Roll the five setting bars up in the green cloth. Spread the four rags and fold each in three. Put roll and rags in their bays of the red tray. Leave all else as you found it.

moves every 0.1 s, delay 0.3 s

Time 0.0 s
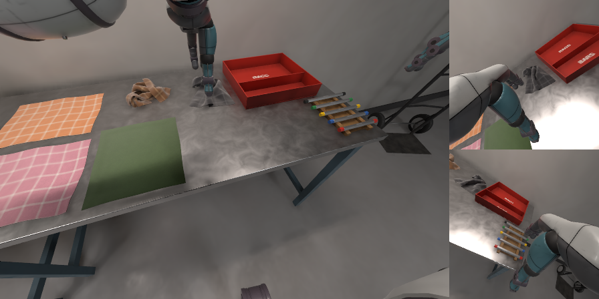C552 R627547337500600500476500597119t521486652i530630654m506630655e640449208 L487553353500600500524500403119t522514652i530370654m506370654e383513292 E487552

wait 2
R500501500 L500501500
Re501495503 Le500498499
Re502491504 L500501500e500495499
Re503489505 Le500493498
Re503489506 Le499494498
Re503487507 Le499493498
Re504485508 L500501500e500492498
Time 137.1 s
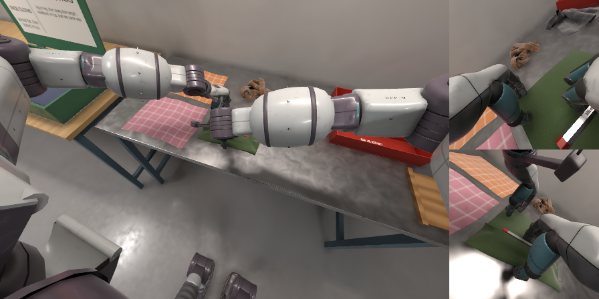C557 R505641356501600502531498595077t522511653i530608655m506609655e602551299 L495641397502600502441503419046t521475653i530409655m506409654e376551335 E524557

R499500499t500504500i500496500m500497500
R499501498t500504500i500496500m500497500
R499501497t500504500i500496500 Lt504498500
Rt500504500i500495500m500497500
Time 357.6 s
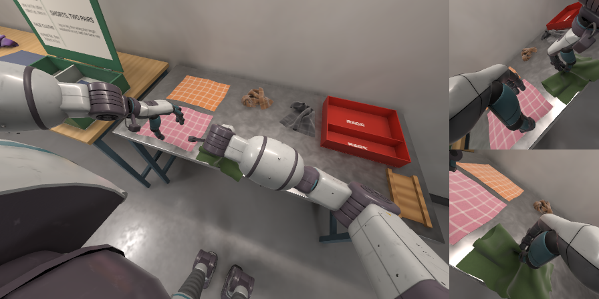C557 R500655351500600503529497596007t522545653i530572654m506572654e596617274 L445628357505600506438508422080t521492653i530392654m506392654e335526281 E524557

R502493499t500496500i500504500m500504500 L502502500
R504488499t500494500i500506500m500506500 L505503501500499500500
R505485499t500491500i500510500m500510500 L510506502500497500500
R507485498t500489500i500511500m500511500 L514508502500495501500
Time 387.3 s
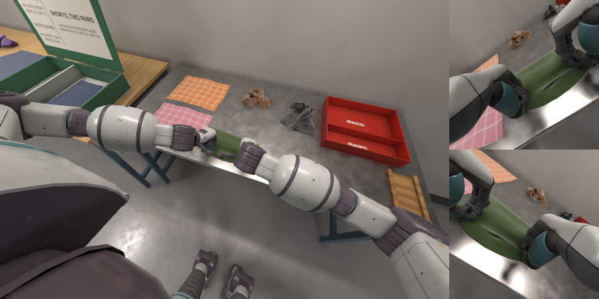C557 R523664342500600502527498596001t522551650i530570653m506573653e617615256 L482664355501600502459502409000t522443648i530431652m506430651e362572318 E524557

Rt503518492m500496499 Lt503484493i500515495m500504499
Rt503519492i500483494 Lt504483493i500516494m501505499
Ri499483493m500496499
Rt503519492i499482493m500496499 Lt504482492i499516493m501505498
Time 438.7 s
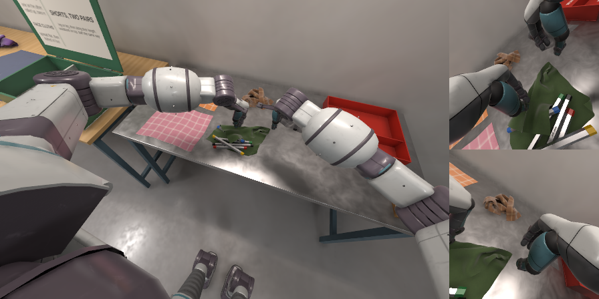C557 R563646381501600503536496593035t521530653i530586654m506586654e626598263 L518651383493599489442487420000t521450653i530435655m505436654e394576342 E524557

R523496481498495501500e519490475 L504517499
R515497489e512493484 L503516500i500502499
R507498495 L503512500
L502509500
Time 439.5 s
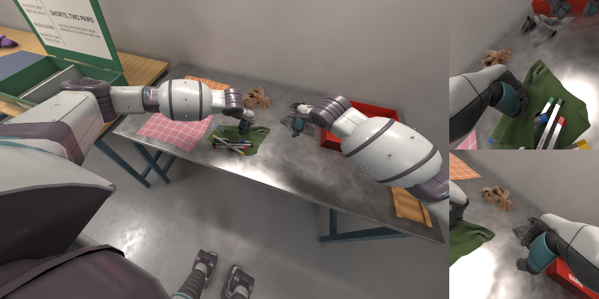C557 R581642367500600500524500597035t521530653i530586654m506586654e642591246 L524662381492599489442486420000t521450652i530435655m505437654e401583343 E524557

Li495520490
Li497521490
hold
hold
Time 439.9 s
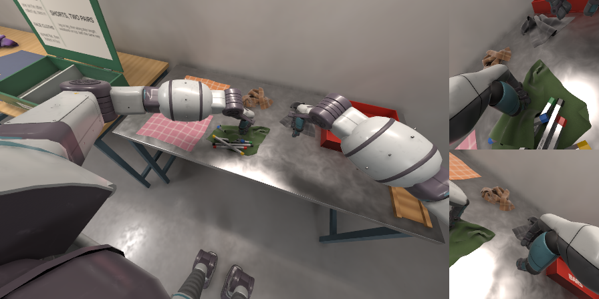C557 R581642367500600500524500597035t521530653i530586654m506586654e642591246 L524663381492599489442486420000t520446651i532440654m506439653e401583343 E524557

hold
hold
hold
hold
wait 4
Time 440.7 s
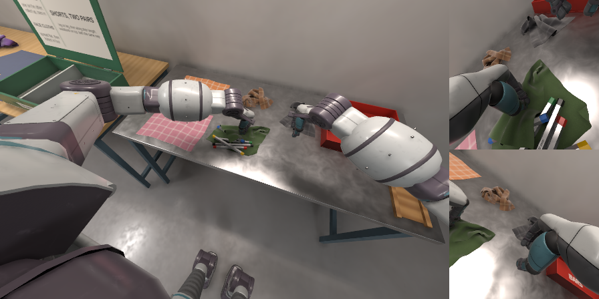C557 R581642367500600500524500597035t521530653i530586654m506586654e642591246 L524663381492599489442486420000t519446652i530438655m506438653e401583343 E524557

hold
hold
hold
hold
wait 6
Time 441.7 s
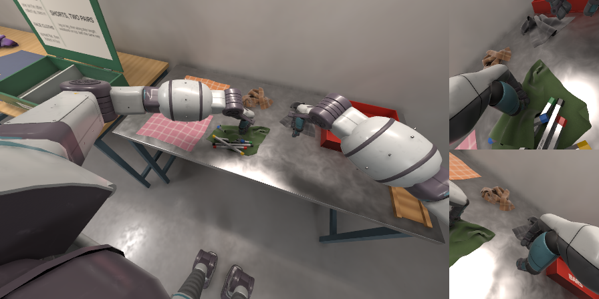C557 R581642367500600500524500597035t521530653i530586654m506586654e642591246 L524663381492599489442486420000t519446652i530438655m506438653e401583343 E524557

hold
hold
hold
hold
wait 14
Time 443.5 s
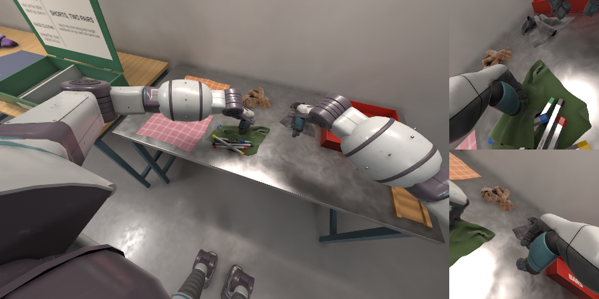C557 R581642367500600500524500597035t521530653i530586654m506586654e642591246 L524663381492599489442486420000t519446652i530438655m506438653e401583343 E524557

hold
hold
hold
hold
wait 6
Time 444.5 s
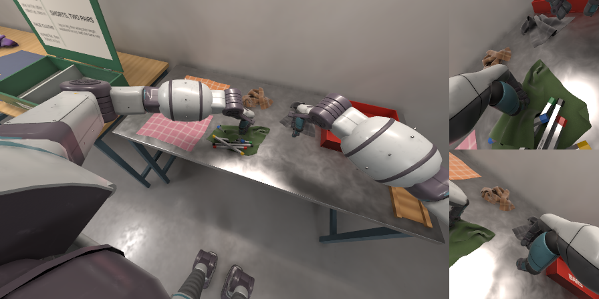C557 R581642367500600500524500597035t521530653i530586654m506586654e642591246 L524663381492599489442486420000t519446652i530438655m506438653e401583343 E524557

L500502501
L500503502
L500503505
L500502508
L500502513
L500502517
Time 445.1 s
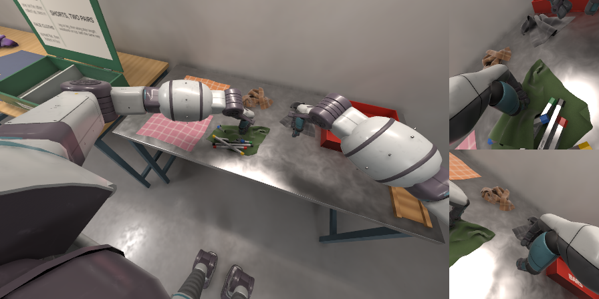C557 R581642367500600500524500597035t521530653i530586654m506586654e642591246 L524663382492599489442486420000t519446652i530438655m506438653e401583343 E524557

L500502522e506495505
L500502524
L500502526t507472487
L501502526
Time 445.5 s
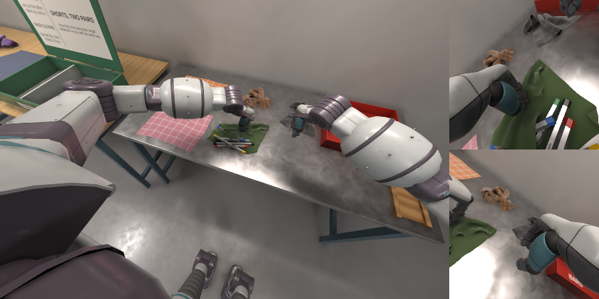C557 R581642367500600500524500597035t521530653i530586654m506586654e642591246 L524663388492599489442486420000t518446652i530439654m506438653e403583344 E524557

L501502526
L500502525500500500500
L500502523
L500502520
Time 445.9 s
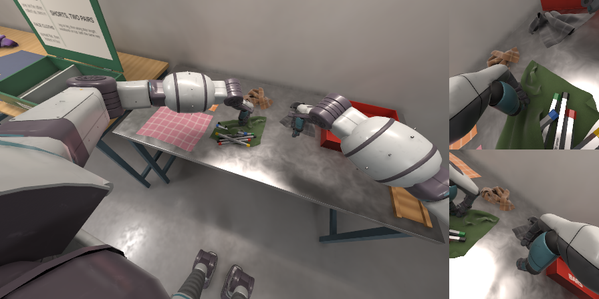C557 R581641367500600500524500597035t521530653i530586654m506586654e642591246 L524663398492599489442486420000t518446652i530439654m506438653e406581346 E524557

L500502516
L500502512
L500502507
hold
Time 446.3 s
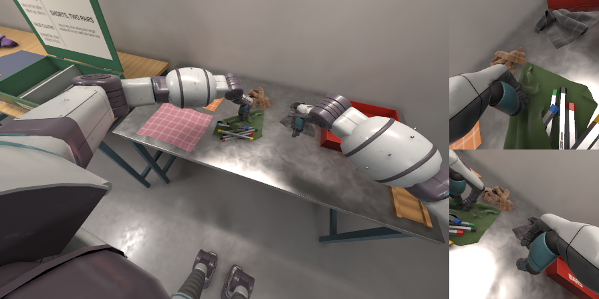C557 R581641367500600500524500597035t521530653i530586654m506586654e642591246 L524663407492599488442486420000t518446652i530439654m506438653e409581347 E524557

hold
hold
hold
hold
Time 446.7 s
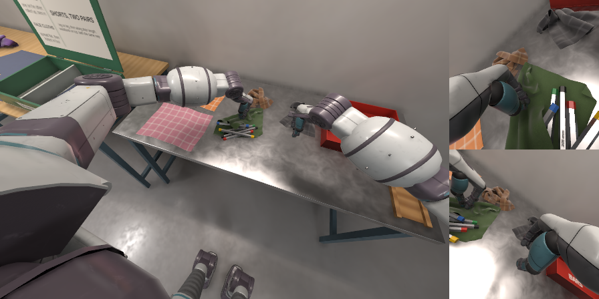C557 R581641367500600500524500597035t521530653i530586654m506586654e642591246 L524663409492599489442486420000t518446652i530439654m506438653e410581348 E524557

hold
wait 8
R497501501500499500500t500497500i500502500m500502500 L499495500e498494502
R493502501499499501500t500494500i500506500m500506500 L498488500
R489503501499499502500t500491500i500509500m500509500 L498482500
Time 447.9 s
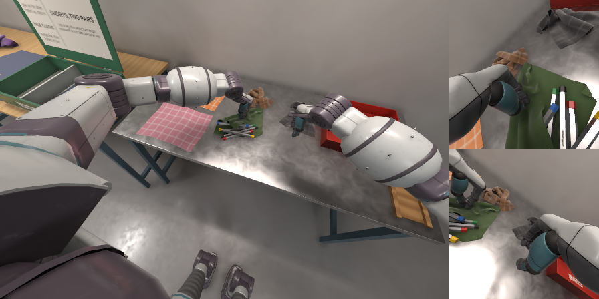C557 R581641367500600500524500597035t521530653i530586654m506586654e642591246 L524663409492599489442486420000t518446652i530439654m506438653e410581348 E524557

R487503501499499503500t500489500i500511500m500511500 L497482498t507473488m501507497
R486504501499499503500t500488500i500511500m500511500 L495485495t505490496i500505498m500493501
R484504502499499503500t500488500i500511500m500511500 L491490492499499499500t503524503i500474504m499474504
R482504502498499503500t500488500i500511500m500511500 L484492487499498498500t502542503i502453501m499451502
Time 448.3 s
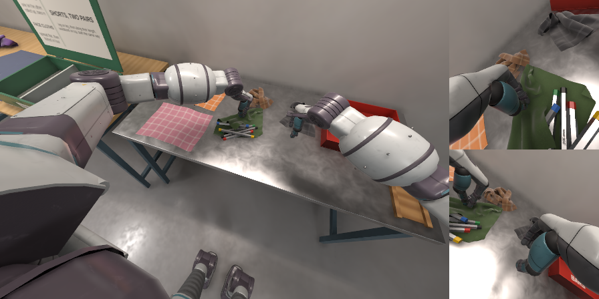C557 R579642367499600500523501597043t521527653i530589654m506590654e641591247 L524659409492599489442486420000t518446652i530439655m506438653e409578348 E524557

R481504502498499503500t500489500i500511500m500511500 L478493482498497498500t501549502i501453500m500458501
R480504502498498503500t500492500i500508500m500508500e493502509 L472493477498496498500t500534499i499471497m501475498e468492487
R479505502498498504500i500505500e493502509 L469494474498496497500t501517498i499488497m501490498e464490485
R479504502499498504500 L467494471498495497500i499496499
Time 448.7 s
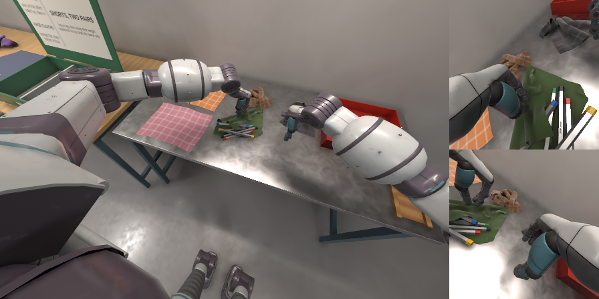C557 R571644368494600497521504598074t521511653i530605655m506605654e638594250 L520653405493599488443487419027t521463654i530418658m505414657e403576346 E524557

R480506501498499504500 L465496469497495497500m500498500
R481505502498499504500 L464495468497495497500
R481504503498499503500 L463495469497495496500
R482504502499499503500 L464496470497495496500
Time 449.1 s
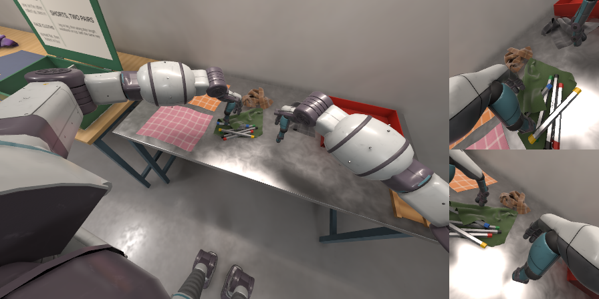C557 R562646369489599494519508598089t521503653i530613655m506613654e635595254 L508651395498599486448487416089t521497653i530388655m506387654e388573340 E524557

R483504501499498503500 L467497471497496497500e466482476
R487504501499499503500 L471497474497496497500
R489503501499499502500 L475498478497497498500
R491503501499499502500 L480499483498497498500
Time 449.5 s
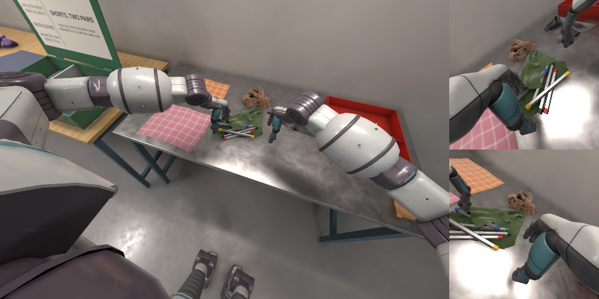C557 R554647370484598492517511598090t521503653i530613655m506613654e631598257 L493649381505598483453488412091t521498653i530387655m506387655e371568329 E524557

R493502501 L486498488
R496501501 L492499493499499499500
R499501500
hold
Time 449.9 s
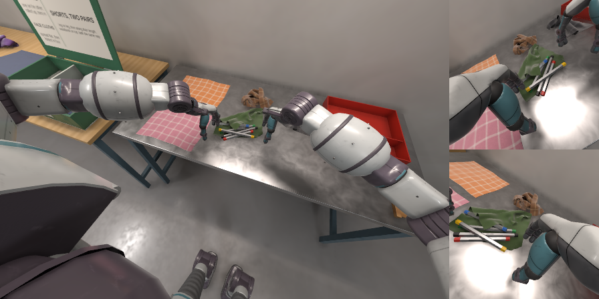C557 R550649370482598490515513598090t521503653i530613655m506613654e629600259 L484648372509598481457487411091t521498653i530387655m506387655e360562320 E524557

hold
R499504500500500498500 L500505499502502502500
R498508499501500495500 L498509499505503504500
R497512499502500491500 L497514498507505505500
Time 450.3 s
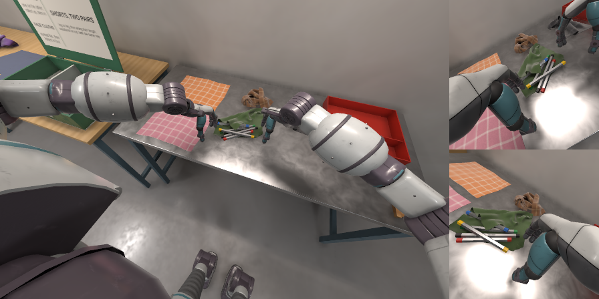C557 R548649370481598490514513598090t521503653i530613655m506613654e628600259 L481648370511598481458487410091t521498653i530387655m506387655e359561318 E524557

R497513499503501489500e494501507 L497516498509506506500
R497515500503501489500 L497518497509506507500
R497516500503500490500 L497518498509505506500
R498516499502500492500 L497517498507504505500
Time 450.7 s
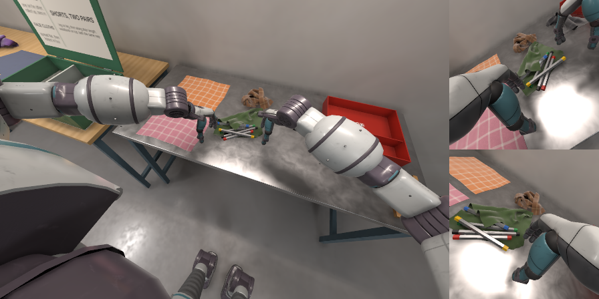C557 R548652370487599491515511598090t521503653i530613655m506613654e627601260 L480651370505599486455490411091t521498653i530387655m506387655e359562319 E524557

R499514499502500494500 L498515498505503504500
R499511500 L500511500
R499510500 L500510500
R500508500 L500508501
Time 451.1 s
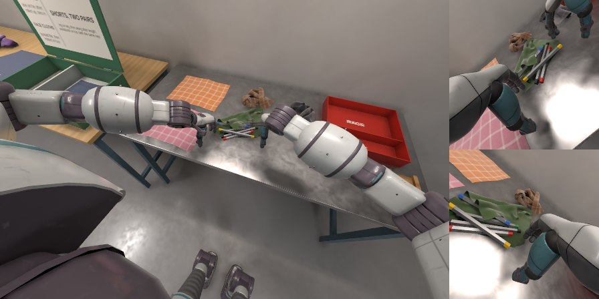C557 R548658370500600495517505598090t521503653i530613655m506613654e624603262 L478658369497600497449496414091t521498653i530387655m506387655e360566319 E524557

R500507500 L500506501
L500503501
hold
L500502500500500500500
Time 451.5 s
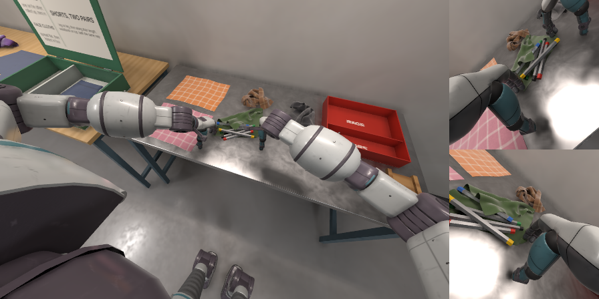C557 R547663370504600496517503598090t521503653i530613655m506613654e622604262 L478663369494600500448497415091t521498653i530387655m506387655e361569319 E524557

hold
hold
hold
Li500499500
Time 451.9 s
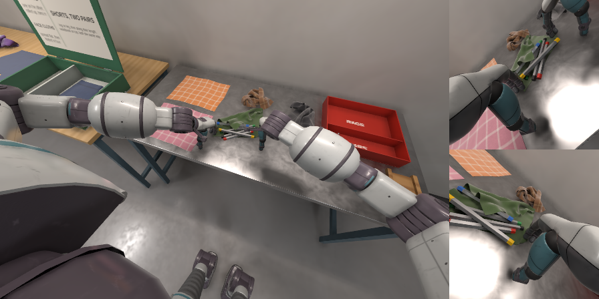C557 R547663370504600497517503599090t521503653i530614654m506613654e622605262 L478663370495600501448498415091t521498653i530387655m506387655e362569319 E524557

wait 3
Li500498499
Ri501499500
hold
hold
Li500501501
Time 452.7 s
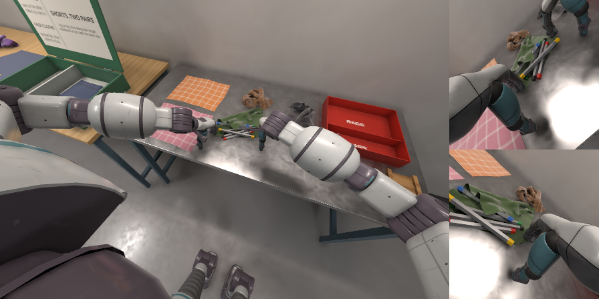C557 R547663370504600497517503599090t521503653i530613654m506613654e622605262 L478663370495600501447498415090t521498653i530387655m506387655e361569319 E524557

hold
Lm500499500
Ri500500501
hold
Li500501500
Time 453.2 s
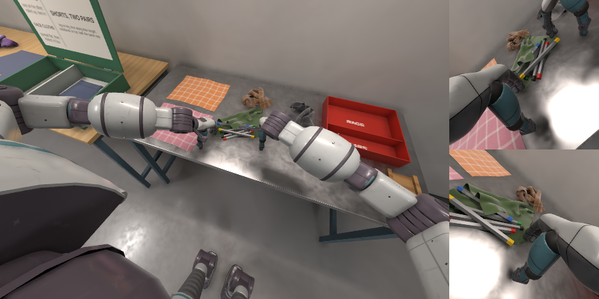C557 R547663370504600497517503598090t521503653i530613654m506613654e622605262 L478663370495600501447498415091t521498653i530386655m506387655e362569319 E524557

hold
Li500502500
Ri500499499
Li501502500
hold
R500502499
R500502499499500499500
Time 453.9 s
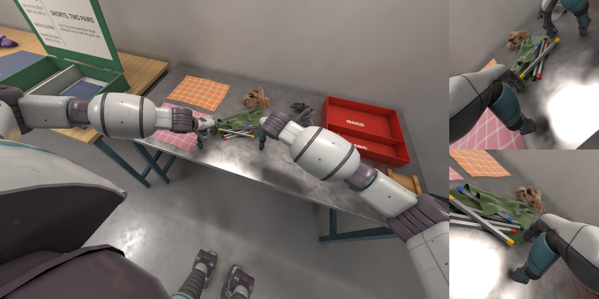C557 R547663370504600497517502599090t521503653i530613655m506613654e622605262 L478663370495600501447498415091t521498653i530386655m506386655e361569319 E524557

Lm500501500
Li500502500
Ri499499501
hold
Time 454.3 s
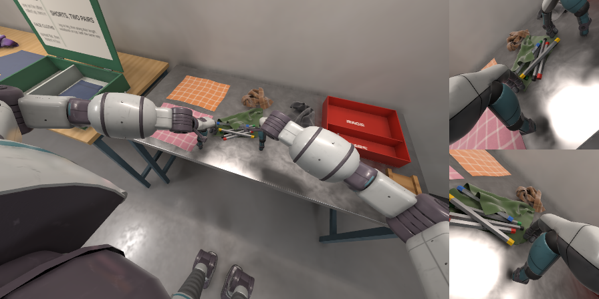C557 R547663370505600497517502599090t521503653i530613654m506613654e622605262 L478663370495600501448498415091t521498653i530387654m506386654e361569319 E524557

hold
hold
hold
Li499501500m500499500
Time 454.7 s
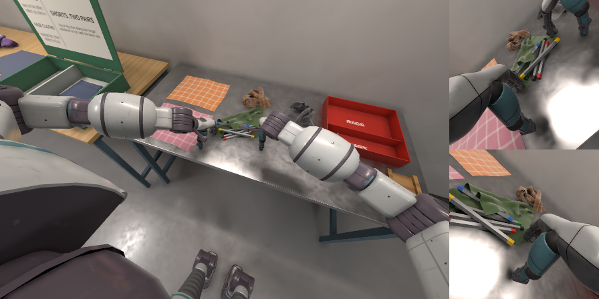C557 R547663370505600497517502599090t521503653i529613655m506613654e622605262 L478663370495600501448498415091t521498653i530387654m506387654e362569319 E524557

Ri501500500
hold
hold
Li500500501
Ri500499499
hold
Lm500501500
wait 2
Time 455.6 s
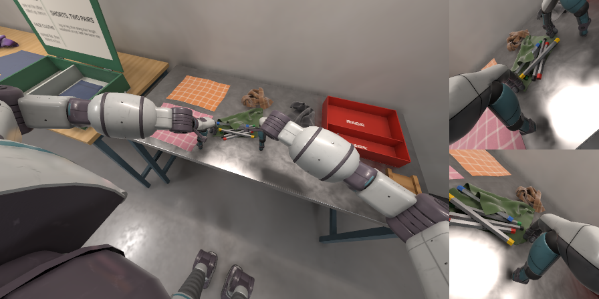C557 R547663370505600497517502599090t521503653i530613655m506613654e622605262 L478663370495600501447498415091t521498653i529388655m506386654e361569319 E524557

Ri500499501 Li500499499
hold
hold
Li501499500
hold
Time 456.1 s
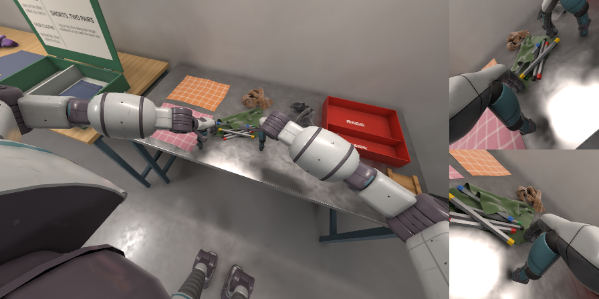C557 R547663370505600497517502599090t521503653i530613654m506613654e622605262 L478663370495600501447498415090t521498653i530387655m506387654e361569319 E524557

hold
hold
hold
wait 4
R500502498 L499502499
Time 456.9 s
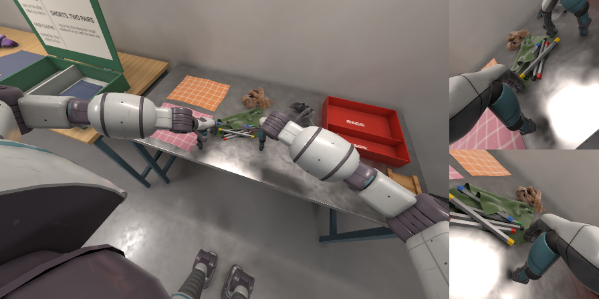C557 R547663370505600497517502599090t521503653i530613655m506613654e622605262 L478663370495600501448498415091t521498653i530387654m506387654e361569319 E524557

R500503495 L498502497i499500500
R499503492 L498502496
R498503489i500499500e504500497 L497502495
R496502487e504500496 L497502493
R496502486499501500500i500498500e503501495 L496502492
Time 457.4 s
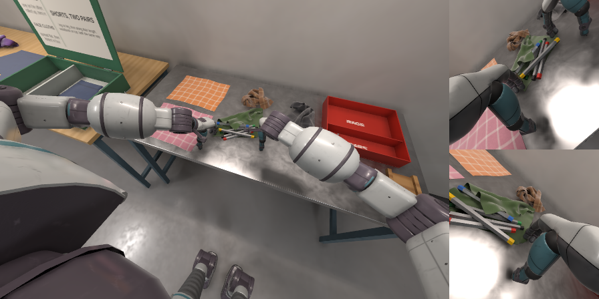C557 R547663370505600497517502599090t521503653i530614655m506613654e622605262 L478663370495600501448498415091t521498653i530386654m506387654e361569319 E524557

R495502484i500497500 L496502491i501502501
R496502483498501500500i500496501 L496502491
R495502481498501500500 L495502490i501503501
R495502480499502500500 L495502489i500504500
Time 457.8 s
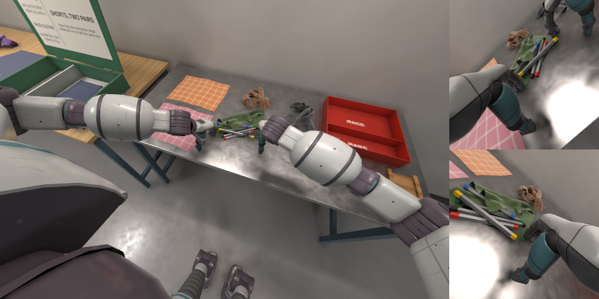C557 R546663364505600497517502598091t521503653i530615654m506613654e624605259 L477663367495600501447498415092t521498653i529385654m506386654e360568317 E524557

R494502479i500496500 L495502489i500505500
R494502480 L495502489
R494502480498501500500i500496500e503502494 L494502489i500505500e497494498
R494502480498502500500e502502494 L495502489
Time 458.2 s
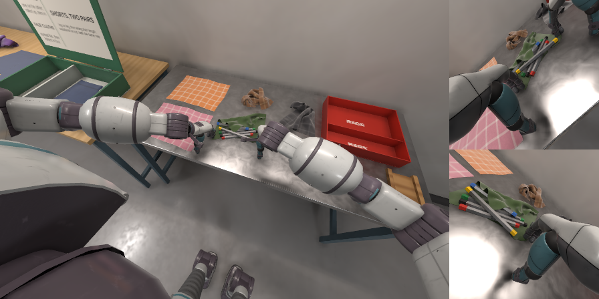C557 R544663358505600497519502598090t521503653i530615655m506613654e625607256 L475663364495600502447499415092t521498653i530384655m506387654e358567316 E524557

R495502480e502503494 L495502490
R495502481499501500500e501504493 L495502490i500503501
R495502482499501500500e501504494 L495502490
R495501484498502500500e500503495 L496502491
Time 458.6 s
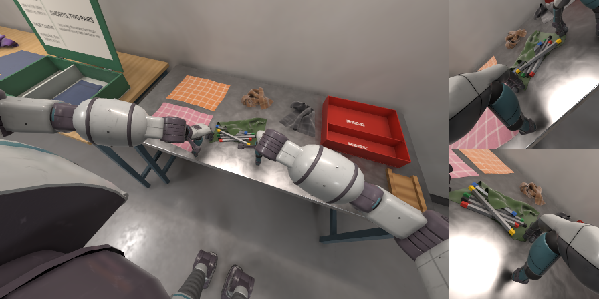C557 R541664349504600497521502598089t521503653i530613655m506613654e626609253 L473663359495600502447499415090t521498653i530387654m506387654e356565314 E524557

R495501486 L496502492
R496502488 L496502493
R497502490i500499500 L497502494
R498502492 L498502496
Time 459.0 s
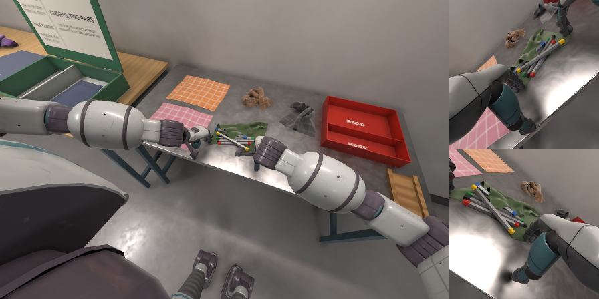C557 R539664341504600497523502597089t521503653i530613655m506613654e626610250 L472663355495600501448499415091t521498653i530387655m506387654e355564313 E524557

R500502496499501500500
L499502499
Ri500498501 Li500503500
hold
